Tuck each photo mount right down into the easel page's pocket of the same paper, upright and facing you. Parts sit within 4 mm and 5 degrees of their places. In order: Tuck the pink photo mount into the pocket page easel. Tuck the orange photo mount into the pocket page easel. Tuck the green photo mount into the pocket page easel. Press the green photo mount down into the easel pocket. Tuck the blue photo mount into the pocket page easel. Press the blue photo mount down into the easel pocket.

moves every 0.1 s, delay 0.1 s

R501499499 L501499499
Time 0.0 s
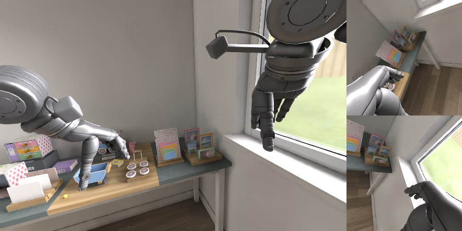C513 R543528311500600500543500590096t515488623i521606624m504606625r487607622l472604602e587514242 L451546315500600500457500410096t515512623i521394624m504394625r487393622l472396602e373531269 E526504

B502501501
B509504505
B518507509
B528511514
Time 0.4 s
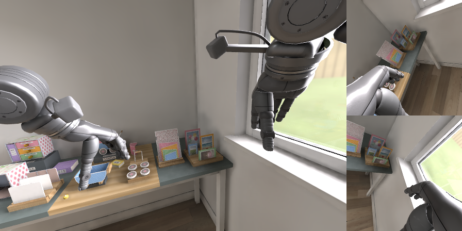C513 R543527311500600500543500590096t515488623i521606624m504606625r487607622l472604602e587514242 L451546316500600500457500410096t515512623i521394624m504394625r487393622l472396602e374532270 E526504

L501501504 B536515518
B543518522
R500500501 B549520525
B554522528
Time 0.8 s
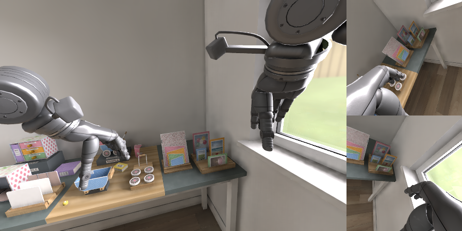C513 R543528311500600500543500590096t515488623i521606624m504606625r487607622l472604602e586514238 L450546316500600500457500410096t515512623i521394624m504394625r487393622l472396602e374532267 E526504

B558525530
B560526531
B562526532
B563527532
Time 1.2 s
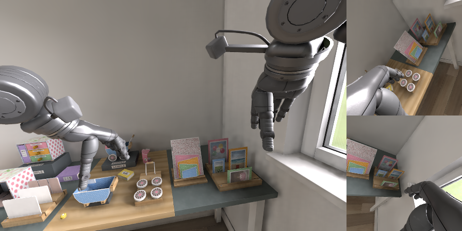C513 R543528311500600500543500590096t515488623i521606624m504606625r487607622l472604602e586514237 L450546316500600500457500410096t515512623i521394624m504394625r487393622l472396602e374532267 E526504

B561526531
B559525530
B555523529
B550521526
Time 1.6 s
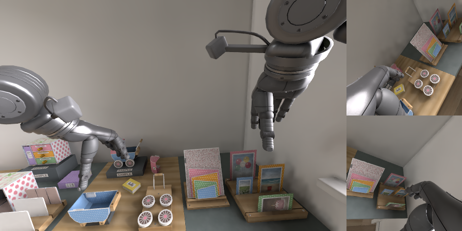C513 R543528311500600500543500590096t515488623i521606624m504606625r487607622l472604602e586514237 L450546315500600500457500410096t515512623i521394624m504394625r487393622l472396602e374532266 E526504

B543518522
B537516519
B530512515
B521508511
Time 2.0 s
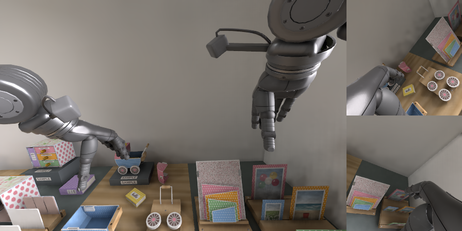C513 R543528310500600500543500590096t515488623i521606624m504606625r487607622l472604602e587513238 L450546315500600500457500410096t515512623i521394624m504394625r487393622l472396602e373531267 E526504

B512505506
hold
hold
hold
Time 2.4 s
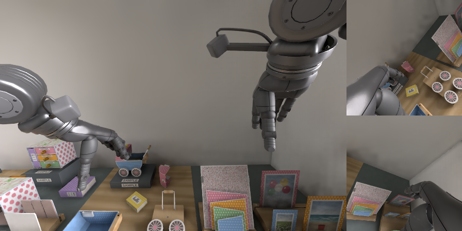C513 R543527310500600500543500590096t515488623i521606624m504606625r487607622l472604602e587513241 L450546315500600500457500410096t515512623i521394624m504394625r487393622l472396602e373531268 E526504

hold
hold
hold
hold
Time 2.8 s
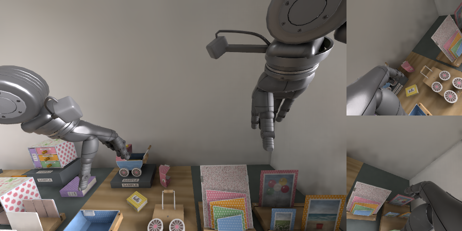C513 R543528311500600500543500590096t515488623i521606624m504606625r487607622l472604602e586514242 L450546316500600500457500410096t515512623i521394624m504394625r487393622l472396602e373532269 E526504

hold
E499501
E486510
E458529
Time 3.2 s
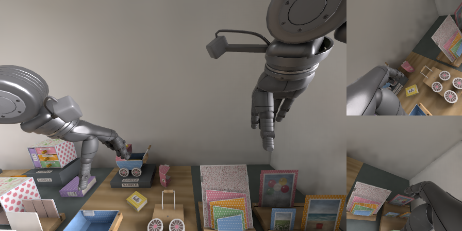C513 R543527311500600500543500590096t515488623i521606624m504606625r487607622l472604602e586514242 L450546315500600500458500409096t515512623i521394624m504394625r487393622l472396602e373531268 E525504

E425551
E399569
E390576
L501499499 E400569
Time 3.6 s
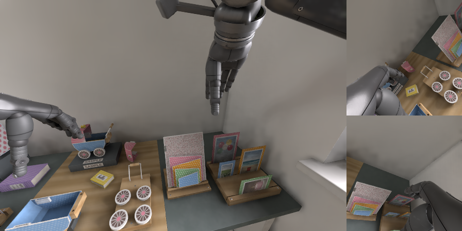C527 R514522322500600500513500599096t515488623i521606624m504606625r487607622l472604602e577508270 L424540297500600500488500401096t515512623i521394624m504394625r487393622l472396602e366526229 E507517

E429549
hold
hold
hold
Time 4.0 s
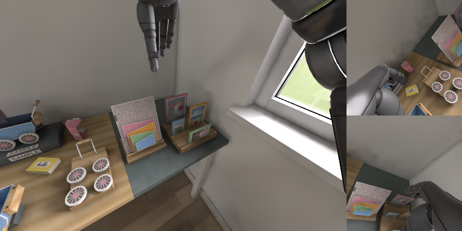C538 R484517324500600500483500599096t515488623i521606624m504606625r487607622l472604602e559503293 L406535275500600500517500402096t515512623i521394624m504394625r487393622l472396602e370521192 E490529

hold
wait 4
Ri501500500r500489501l500498501
Ri502500500m501500500r500458494l502476507
Rm502500500r502436467l506446496
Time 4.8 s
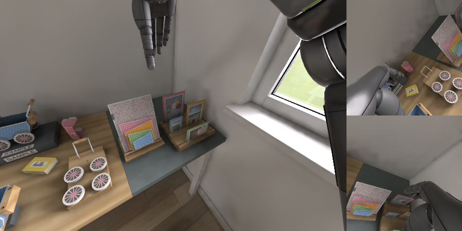C539 R483517324500600500482500598096t515488623i522605624m504606625r487600622l472603603e559503294 L405535274500600500518500402096t515512623i521394624m504394625r487393622l472396602e370521191 E489529

Ri502500500m502500500r503448447l507438468
Rr502475456l504461454
Rl502488462
hold
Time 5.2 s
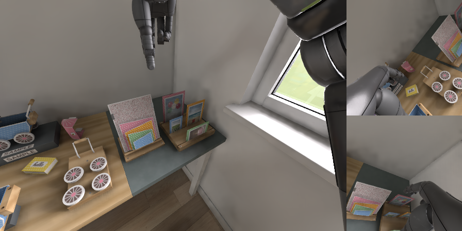C539 R483517324500600500482500598096t515488623i524605624m506606625r490539572l478538570e559503294 L405535274500600500518500402096t515512623i521394624m504394625r487393622l472396602e370521191 E489529

Ri500498501r500501495l501500494
R503505507501498500500t500506501i500491501m500494500l500500498
R507513519502494501500t500511501i500486501m500488500
R512522531502491501500t500512501i500488500m500488500
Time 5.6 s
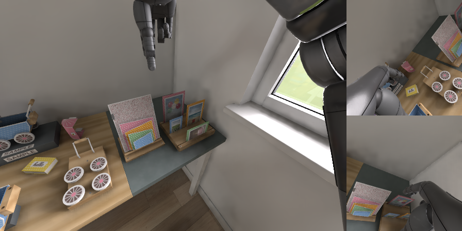C539 R483518326500600501480499598095t515491624i524599626m506603625r490540567l479539560e559503294 L405535274500600500518500402096t515512623i521394624m504394625r487393622l472396602e370521191 E489529

R515528540502490501500t500513500i500490499m500488500
R515532544502491501500t500513500i500489500m500488500
R515534545503491501500t500513500i500488500m500488500
R514534544503492502500t500513500i500487500m500488500
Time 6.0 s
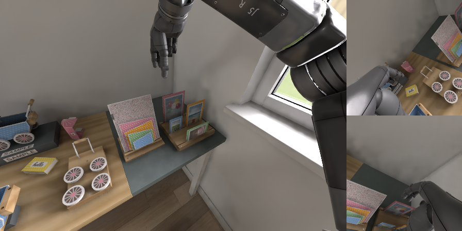C539 R488530342499600503467497594064t515507624i524584625m506587625r490540567l478539560e566513300 L405535274500600500518500402096t515512623i521394624m504394625r487393622l472396602e370521191 E489529

R514535543503492501500t500511500i500488500m500488500
R515535543502492501500t500510500i500488500m500488500
R515536543502492501500t500509500i500495500m500488500
R515536541503492502500t500509500i500495500m500495500
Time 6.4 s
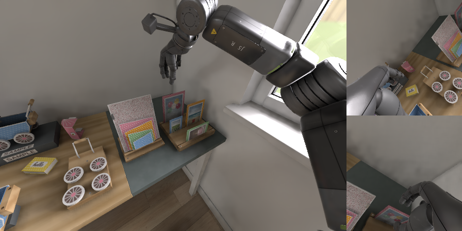C539 R493545360497600506457494590035t515520624i524569625m506572625r490540567l478539560e572525304 L405535274500600500518500402096t515512623i521394624m504394625r487393622l472396602e370521191 E489529

R515538540503491502500t500503500i500497500m500495500
R512538534502493501500t500503500
R509536524t500503499i500498499m500496499r500500499
R506533513t501513497i499494499m500493498r500500497l501500498
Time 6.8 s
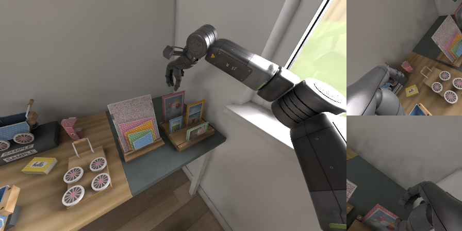C539 R498560376495600508448491585025t515526624i524566625m506566625r490540567l478539560e574536307 L405535274500600500518500402096t515512623i521394624m504394625r487393622l472396602e370521190 E489529

R504530504t500502500i500499500m500498500r500500499l501500500
R502521499t501507498i499496499m500497499r500500498l500500498
R501510498t499494502i500503501m500504501r500500501l500500501
Rr500500501
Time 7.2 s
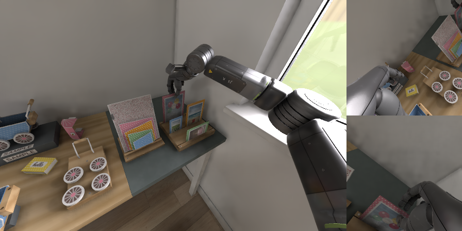C539 R499571378495600508447490585013t516534623i523562624m506562624r490540565l479539558e576543307 L405535274500600500518500402096t515512623i521394624m504394625r487393622l472396602e370521190 E489529

hold
Rt500498500
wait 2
R501498499
R502497499
hold
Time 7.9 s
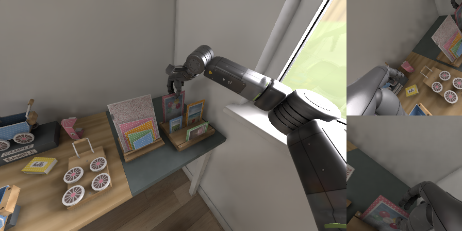C539 R499571378495600508448490585022t515528624i523565626m506565625r490540566l479539559e576543307 L405535274500600500518500402096t515512623i521394624m504394625r487393622l472396602e370521191 E489529

hold
R501499499
hold
Rt500503500i500496500m500497500
Rt500505500i500494500m500495500
Ri500494500
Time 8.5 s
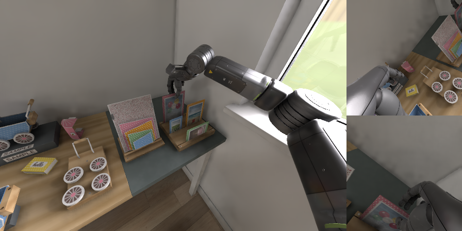C539 R499571378495600508448490585021t515529624i523564626m506565625r490540566l479539559e576543307 L405535274500600500518500402096t515512623i521394624m504394625r487393622l472396602e370521191 E489529

Rt500504500i500494499m500495500
Rt500504500i500494499m500495500
Ri500494500m500495500
Rt500504500m500495500
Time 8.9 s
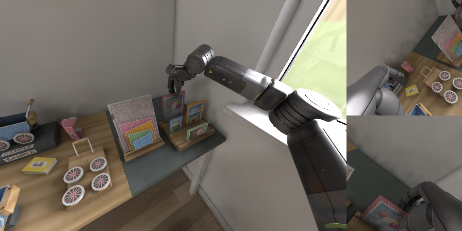C539 R499571378495600508448490585008t515534624i523556625m506559625r490540566l479539559e576543307 L405535274500600500518500402096t515512623i521394624m504394625r487393622l472396602e370521191 E489529

Rt500504500i500496500m500495500
Rt500504500m500495500
Rt500504499i500497499m500498499
Rt502521491i497489495m499491494r500500498l500500498
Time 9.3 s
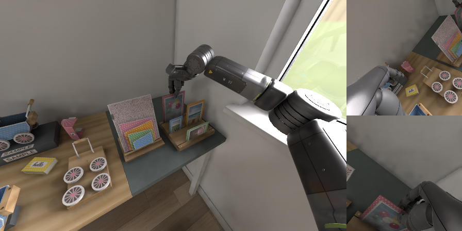C539 R499571378495600508448490585000t515537625i524552626m506553626r490540566l479539559e576543307 L405535274500600500518500402096t515512623i521394624m504394625r487393622l472396602e370521191 E489529

Rt505536480i495481490m499484489r500500497l501500497
R501496499t507541474i494478488m499481487
R501487499m499482488r500500497l501501497
R501477500i494477488m499481488r500500497
R500473500l500500498
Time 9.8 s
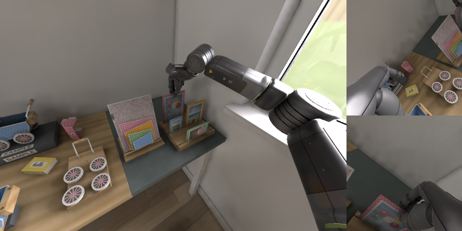C539 R499569378495600508448490585000t515541623i523551625m506552624r490540563l479539556e576542307 L405535274500600500518500402096t515512623i521394624m504394625r487393622l472396602e370521190 E489529

R500475499r500500497l500500498
R500484499
Rt506539476r500501497l500501498
hold
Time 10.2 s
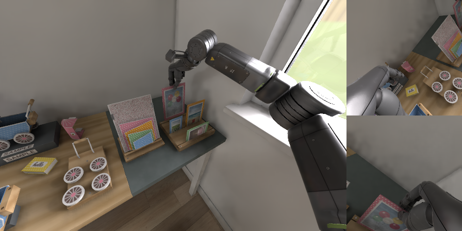C539 R499560378495600508448490585000t516541623i524551626m506552624r490540559l479540554e574538307 L405535274500600500518500402096t515512623i521394624m504394625r487393622l472396602e370521191 E489529

hold
R503486492i493477487r500501498l500501498
R504473484499501499500
R500461474498501499500
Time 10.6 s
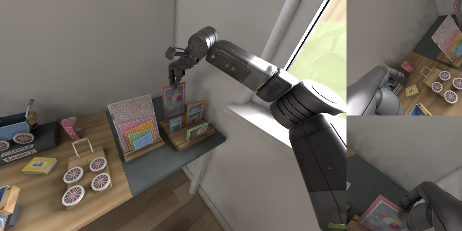C539 R499557376495600508448491585000t515541623i524551625m506552624r490541557l478541551e574537307 L405535274500600500518500402096t515512623i521394624m504394625r487393622l472396602e370521190 E489529

R494460467498501498500r499502499
R485461463498501498500
R479465462497501498500
R473470461497501499500
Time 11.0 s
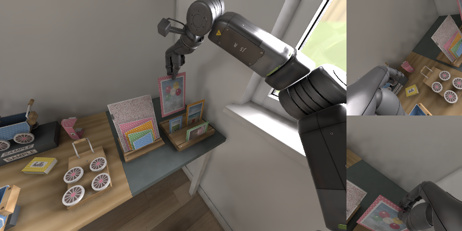C539 R496542363497600505449494586000t515541623i524551625m506552624r490543556l478541551e573528305 L405535274500600500518500402096t515512623i521394624m504394625r487393622l472396602e370521191 E489529

R469474461497501499500
R464478463497501498500
R460482467497501498500e464478495
R454488474497501498500e457480494
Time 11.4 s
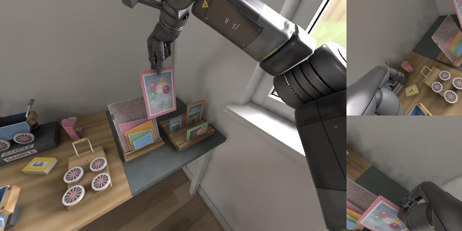C539 R482533349500600501450499587000t515541623i524551625m506552624r489543556l478541551e564520303 L405535274500600500518500402096t515512623i521394624m504394625r487393622l472396602e370521191 E489529

R452494483497501498500
R455502499496501498500
R462508514497501498500
R474511520498501499500
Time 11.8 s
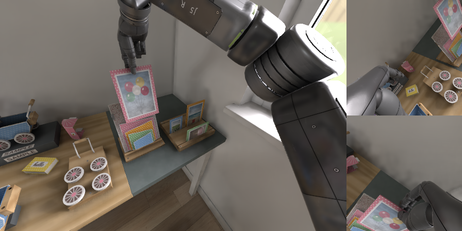C539 R464532344503600496452505587000t515541623i524551625m506552624r489543556l478541551e546514301 L405536274500600500518500402096t515512623i521394624m504394625r487393622l472396602e370521191 E489529

R485510518
R491509516
R493506514
R496503508
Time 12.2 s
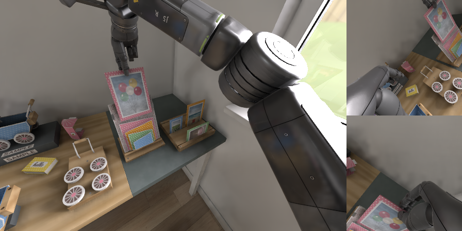C539 R457536352504600495452506588000t515541623i524551625m506552624r489543556l478541551e533516300 L405535274500600500518500402096t515512623i521394624m504394625r487393622l472396602e370520191 E489529

hold
hold
hold
hold
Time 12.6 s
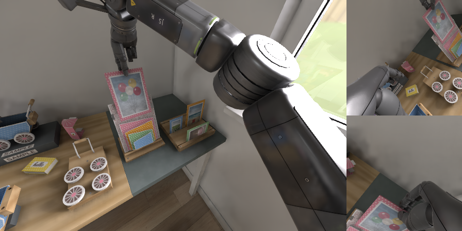C539 R456537353504600495452506588000t515541623i524551625m506552624r489543556l478541551e530517300 L405535274500600500518500402096t515512623i521394624m504394625r487393622l472396602e370521191 E489529

hold
R502503498501500502500
R503506497i493476487e513501503
R504508497
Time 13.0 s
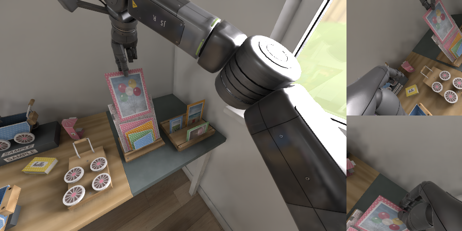C539 R456538353502600496452505588000t515541623i524551625m506552625r489543556l478541551e532517300 L405535274500600500518500402096t515512623i521394624m504394625r487393622l472396602e370521191 E489529

R502505496
R498504495
R495502494
R496502495500499500500
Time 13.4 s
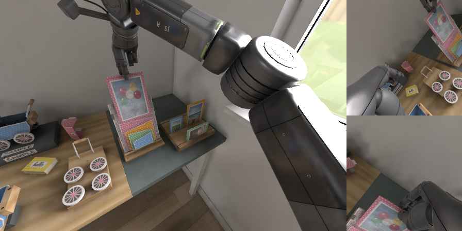C539 R456540352502600496452505588000t515541623i523551625m506552625r489543556l478541551e534518301 L405535274500600500518500402096t515512623i521394624m504394625r487393622l472396602e370521191 E489529

R500502497499499500500
R503505498
R504509498499500500500
R504515499498500499500
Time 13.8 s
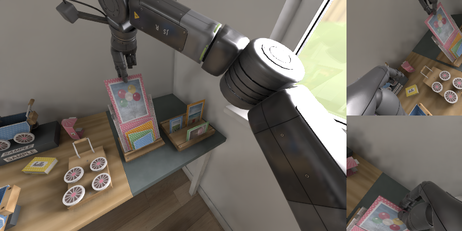C539 R455542351502600495451506587000t515541623i523551626m506552625r489543556l478541551e534518302 L405535274500600500518500402096t515512623i521394624m504394625r487393622l472396602e370520191 E489529

R504519499497500498500
R504521498497500498500
R505520496498500499500
R505520495
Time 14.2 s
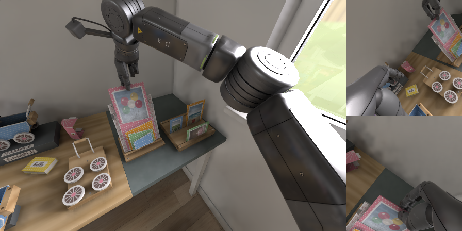C539 R456550350505599491451510587000t515541623i523551626m506552625r489543556l478541551e536522303 L405535274500600500518500402096t515512623i521394624m504394625r487393622l472396602e370521191 E489529

R505519495499500500500
R504512496
hold
hold
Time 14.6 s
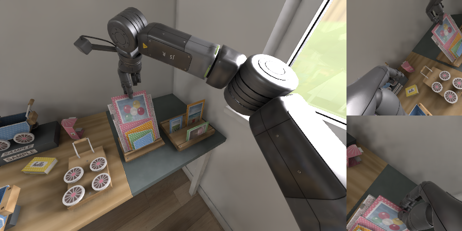C539 R457557349505599490451511587000t515541623i523551626m506552625r489543556l478541551e539525306 L405535274500600500518500402096t515512623i521394624m504394625r487393622l472396602e370521191 E489529

Rt506538477i493475486
R501498499
Rt503521491i497487494m499490495
R502499500t500501500i500501500m500499500
Rt500499500m500501500
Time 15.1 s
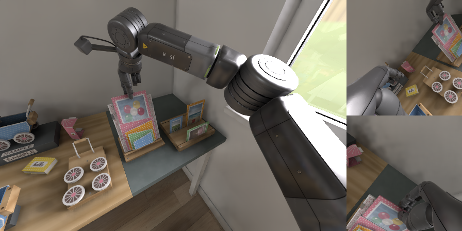C539 R457557349505599490451511587000t516540624i525551625m507552625r489543556l478541551e540525306 L405535274500600500518500402096t515512623i521394624m504394625r487393622l472396602e370521191 E489529

R503499499i499502500m500502500
R502498498t500499499i499502500m500502499
R502495498t500498499i500502499m500502499
R501491499t500491500i499511500m500509500r500499504l500499503
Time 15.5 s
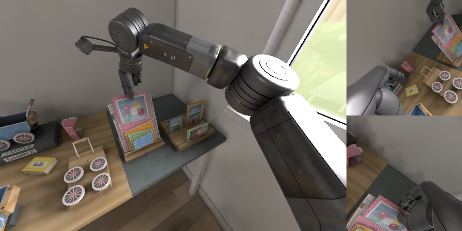C539 R458557349505599490451511587001t515538623i524554626m507555625r489543556l478541551e540525306 L405535274500600500518500402096t515512623i521394624m504394625r487393622l472396602e370521191 E489529

R500486500t500489501i500512500m500510501
R500482500t500493501r500498507l501498506
R500477499i500504500r500500504l501499504
R500480499r500501503
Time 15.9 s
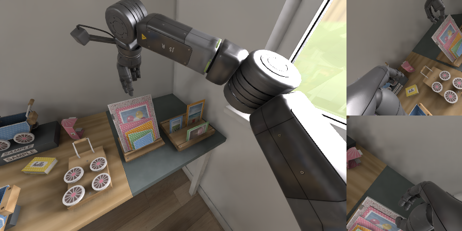C539 R458552349505599490451511587021t515529624i524565626m507564626r490541561l478540555e539523305 L405535274500600500518500402096t515512623i521394624m504394625r487393622l472396602e370521191 E489529

R500488499r500500502l500500502
Rr500500502
Rl500500502
Rr500499501
R504499500r500499501l501500501
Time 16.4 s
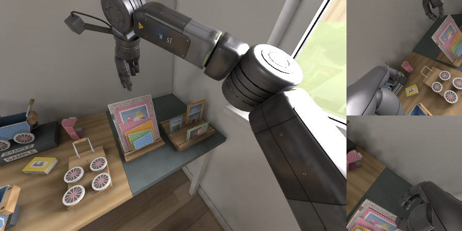C539 R457548349505599490451511587022t515529624i524566626m507565626r490542564l478539558e537521303 L405535274500600500518500402096t515512623i521394624m504394625r487393622l472396602e370520191 E489529

R516500502501500500500
R531501506502500501500r500499501
R547505511503500502500
R555509515504499502500
